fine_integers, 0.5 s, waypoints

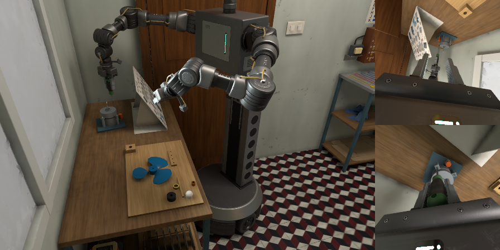R 579 -400 223, 0 0 -100, -39 92 0, 33. L 530 114 327, 0 -78 -62, 100 0 0, 40. Base. Camera 1038 1063 842, -48 -71 -52, -82 57 -2
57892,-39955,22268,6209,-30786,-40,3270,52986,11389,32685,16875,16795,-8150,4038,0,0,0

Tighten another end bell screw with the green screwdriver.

57887,-39841,24096,7889,-30391,2,1964,53050,11369,32661,16889,16776,-8164,4038,9,0,0
